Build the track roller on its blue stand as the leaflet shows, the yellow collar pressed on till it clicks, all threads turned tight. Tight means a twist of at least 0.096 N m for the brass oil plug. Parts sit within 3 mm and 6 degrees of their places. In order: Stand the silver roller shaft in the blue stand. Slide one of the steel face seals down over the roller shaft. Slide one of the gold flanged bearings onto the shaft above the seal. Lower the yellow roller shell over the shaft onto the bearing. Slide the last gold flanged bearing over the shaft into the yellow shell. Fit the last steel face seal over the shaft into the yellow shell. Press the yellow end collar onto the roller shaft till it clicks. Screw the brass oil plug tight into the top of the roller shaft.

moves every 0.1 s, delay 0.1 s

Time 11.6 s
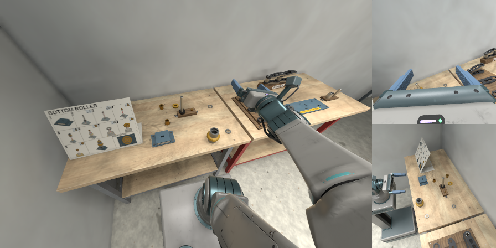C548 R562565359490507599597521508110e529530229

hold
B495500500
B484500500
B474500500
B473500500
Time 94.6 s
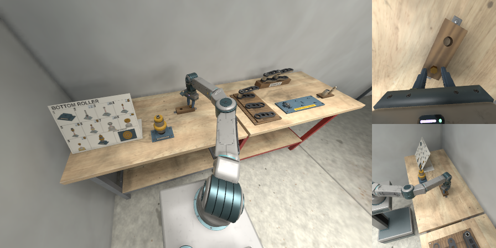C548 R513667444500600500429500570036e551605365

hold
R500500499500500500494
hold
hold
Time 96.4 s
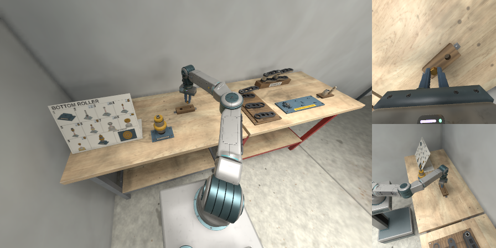C548 R506648435500600501406500534017e554594363

R473471467500475500500
R472475464500480500500
R471478463499484501500
R470481463499487501500
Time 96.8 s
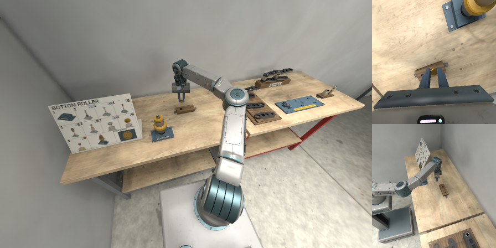C548 R494636421500600501400500499017e556587360

R469483462499490500500
R469485461500492500500
R469487460500493500500e492491499
R469488461500493500500
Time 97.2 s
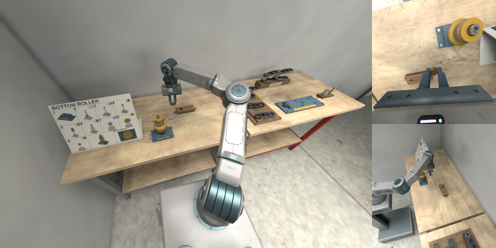C548 R481629404500600501401500485017e555581358

R468488461499493500500
R469488461499494500500
R471490463500495500500
R478497472500496500500
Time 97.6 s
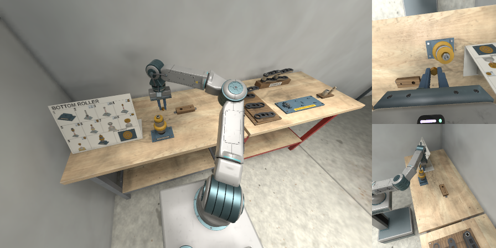C548 R467624388500600500403500475017e549577358

R485504482500497500500
R493507492
R497504496499499500500
hold
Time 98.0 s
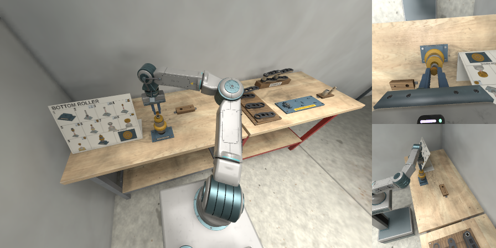C548 R461625381500600500404501472017e545575358

hold
hold
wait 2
R500503500
R500507501500500501506
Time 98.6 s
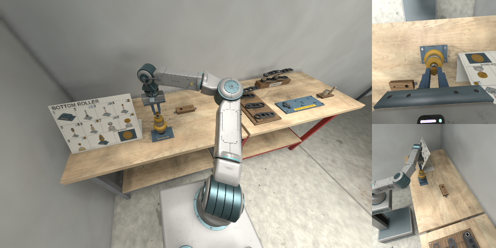C548 R461625381500600500404500471017e545576358

R500508501
R500506500
R500503500e499504502
Re499504502
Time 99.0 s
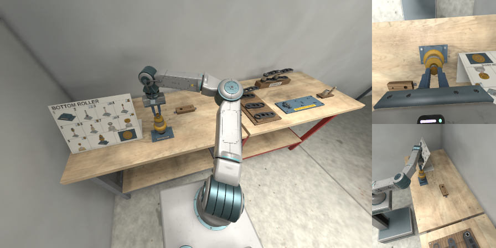C548 R461628381500600500404500471017e546577358

hold
hold
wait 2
R500502500500522499500
R500502500500545499500
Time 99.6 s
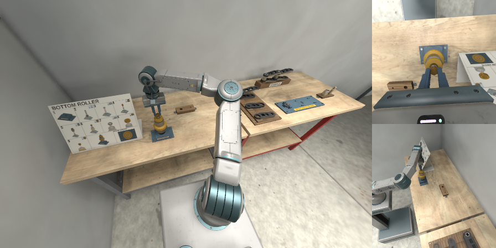C548 R461628381500600500403500474017e545578359

R500502500500555499500e499484492
R500502500500556499500
R500502500500556499500
R500502500500555499500e497483491
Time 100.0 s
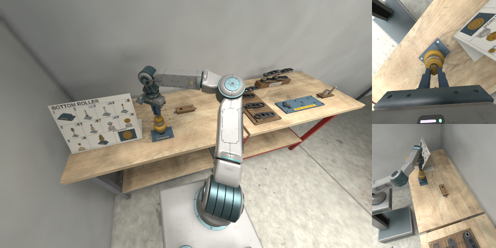C548 R461628381500600500414500551017e545571356

R500502500500555499500
R500502500500556499500
R499502499500556499500
R499502499500556499500e493483489
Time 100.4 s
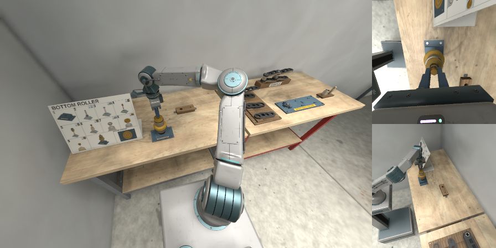C548 R461628381499600500477500597017e543563351

R499502499500556499500
R499502499500555499500
R499502499500555499500
R499502499500555499500
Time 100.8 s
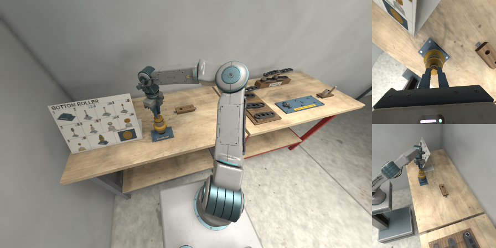C548 R461628381500600501555500584017e540555346

R499502499500556499500e489485488
R499502499499556499500
R499502499499555499500
R499502499500555499500
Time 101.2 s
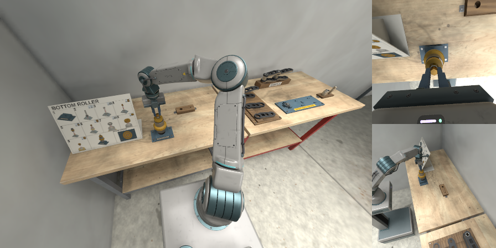C548 R461628381500600500598500517017e536548340

R499503499500556499500
R499503499500556499500
R499503499500555499500
R499503499500555499500e492495493
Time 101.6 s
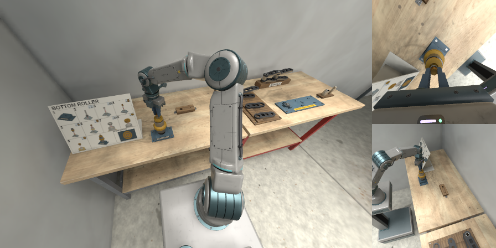C548 R461628381500600501574500433017e528541332

R499503499500556499500e495498497
R499503499499556500500
R498503499499555500500
R498503499500552499500
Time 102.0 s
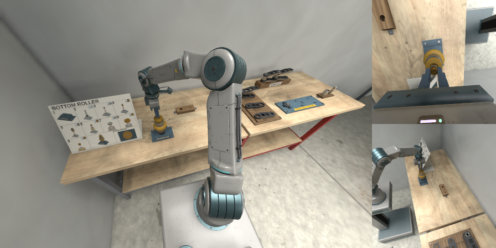C548 R461628381500600501512501401017e527540330

R498503499500533499500
R498503499499513500500
hold
hold
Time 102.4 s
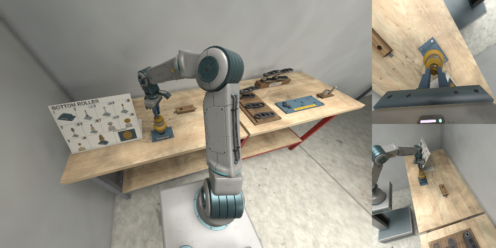C548 R461628381500600501473501404017e523538327

R498503499500500500513
hold
hold
hold
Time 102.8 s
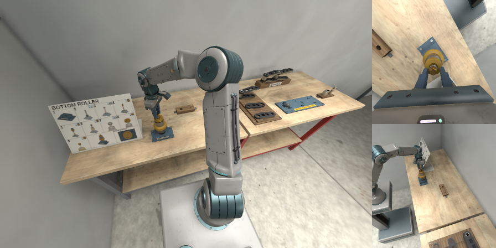C548 R461629381500600501473501404030e523538327

R501499500500496500500
R500500500500477501500
R500500500499457501500
R501500500500448500500e514509513
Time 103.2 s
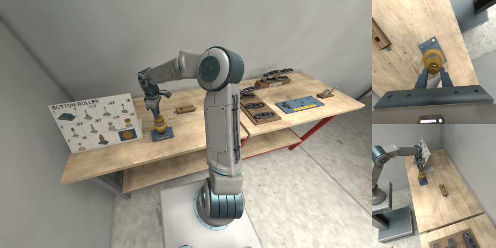C548 R461629381500600500495500400030e524538328

R501499500500446501500
R500500500500445501500
R501500500500446501500
R500500500500446501500
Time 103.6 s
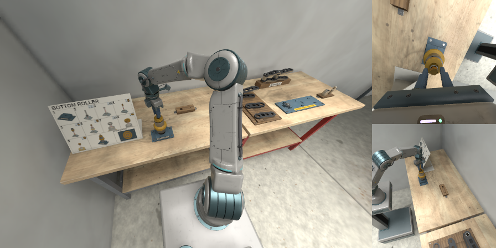C548 R461629381500600500568500427030e530542333

R500500500500446500500
R500500500500445500500
R500500500500445501500
R501500500500446501500e514517516
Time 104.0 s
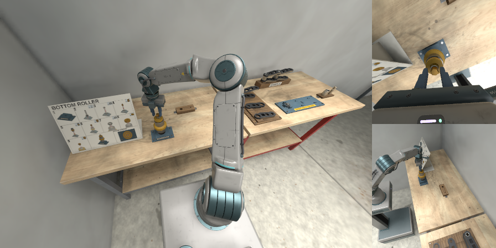C548 R461628381500600500600500499030e535547339

R501500500500446501500
R500500500500446501500
R500500500500446500500
R500500500500445500500
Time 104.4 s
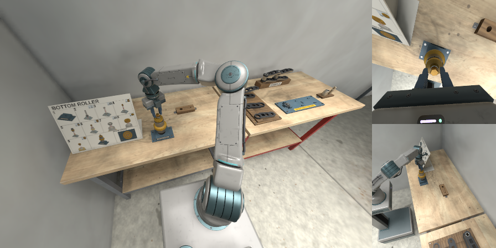C548 R461629381500600500571500571030e540554345

R500500501500445501500
R501500500500446501500e508521513
R501500500500446500500
R500500500500446500500
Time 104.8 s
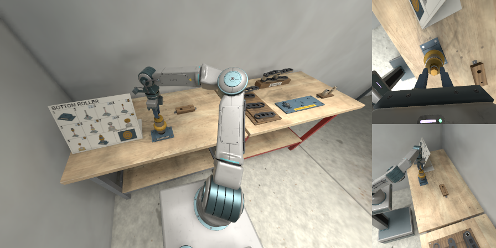C548 R461628381500600501498499600030e543562351

R499500500500446500500
R500500500499445500500
R500500500499445500500e503521511
R500500500500446501500
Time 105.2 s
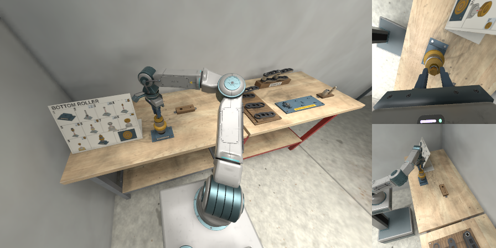C548 R461628381500600500426500567030e545570355

R500500500500446501500
R500500500500445500500
R500500500500449500500
R500500500500468500500
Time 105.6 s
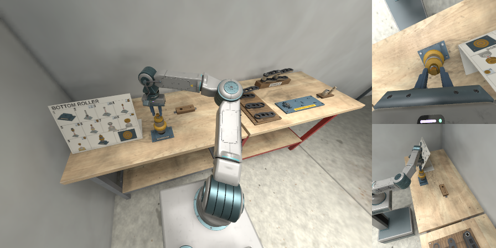C548 R461629381500600500400500494030e545577359

hold
R500500500500498500500
hold
R501500500500500500483
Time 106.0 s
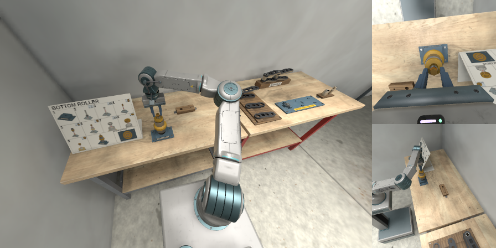C548 R461629381500600500403500475030e545579359

hold
hold
hold
R500500500500513500500e500500500
R500500500500534500500
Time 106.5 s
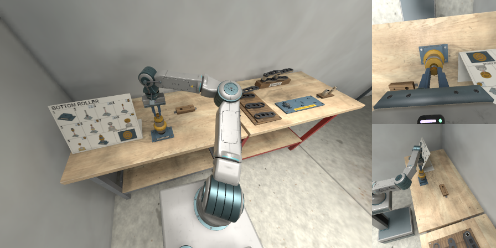C548 R461629381500600500403500475017e546579359

R500500500500549500500
R500500500500554499500e499484493
R500500500500554499500
R500500500500554499500
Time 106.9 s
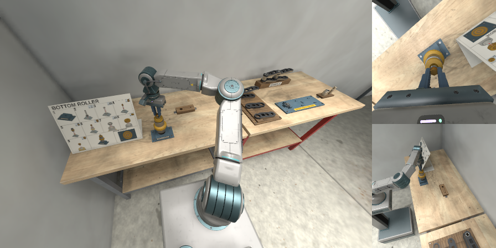C548 R461629381500600500407500536017e545574357

R500500499500555499500e497483491
R499500499500555499500
R499500500500554499500
R499500500500554499500e495482490
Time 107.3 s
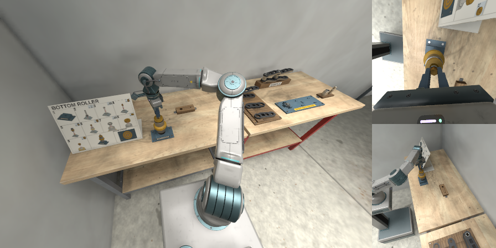C548 R461629381500600500462500592017e544567353

R499501500500554499500
R499501500500555499500
R499501500501555499500e493483488
R499501500501554499500
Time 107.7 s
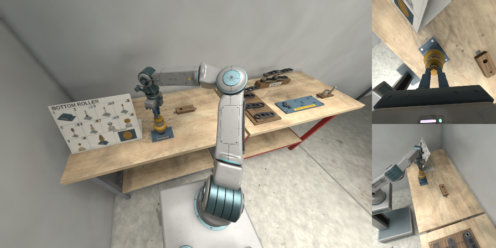C548 R461629381500600500540500592017e541559349

R499501500500554500500
R499501500500555500500
R499501499500554499500
R499501499500554499500
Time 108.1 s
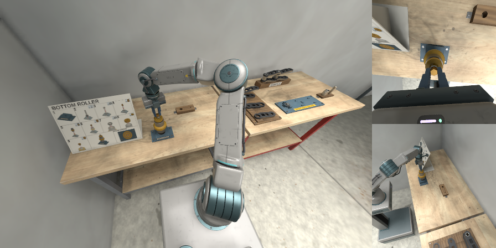C548 R461629381500600500594500535017e538551343

R499501499500554499500e488487488
R499501499500555499500
R499501499500555499500
R499501499500554499500
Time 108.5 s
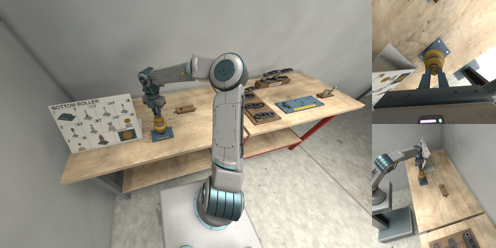C548 R461629381500600500590500456017e533545337

R499501499499554499500
R499502499499554499500
R499502499500554499500e488493490
R499502499500554499500
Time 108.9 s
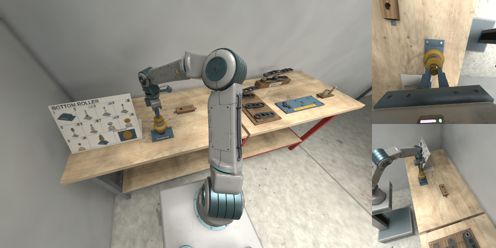C548 R461629381500600500531500405017e527540331

R499502499499542499500
R499501499499521500500
hold
R499501499500500500500
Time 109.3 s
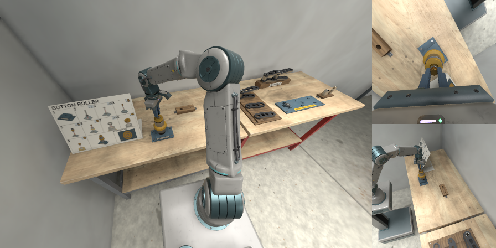C548 R461628381500600500473500404017e523538328

hold
hold
R499501499499499500513
hold
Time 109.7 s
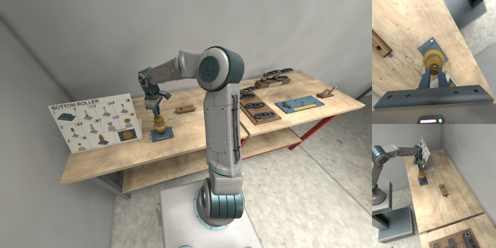C548 R461628381500600501472501404017e523538327

hold
hold
R500500500500488500500
R500500500500467500500
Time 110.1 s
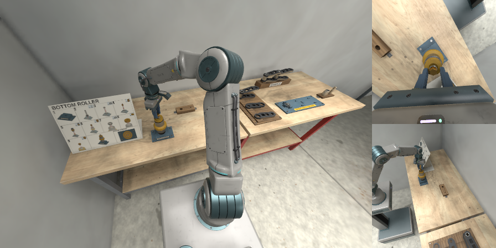C548 R461629381500600500479500402030e524538328

R500500500500451501500
R501500500500446501500
R501500500500446501500e515510514
R500500500500446501500
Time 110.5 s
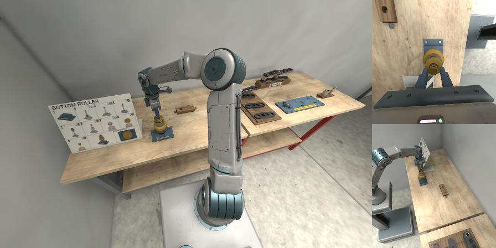C548 R461629381500600500543500410030e527540331

R500500500500445501500
R500500500500445501500
R500500500500446501500
R500500501500446501500
